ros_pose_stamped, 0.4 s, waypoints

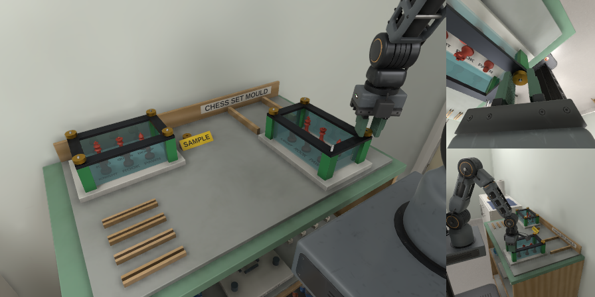R 334 -182 125, 0 0 -100, -58 -81 0, 25. Base. Camera 11 418 495, 70 -41 -58, -52 -85 -1
pose: {position: {x: 0.3337, y: -0.1819, z: 0.1253}, orientation: {x: -0.952, y: 0.306, z: 0.001, w: 0.000}}
gripper: {position: 0.0251}
base: {forward: 0.0000, left: 0.0000, turn_left: 0.000}

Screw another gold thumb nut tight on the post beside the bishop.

pose: {position: {x: 0.3362, y: -0.1848, z: 0.1242}, orientation: {x: -0.724, y: 0.690, z: -0.003, w: 0.004}}
gripper: {position: 0.0217}
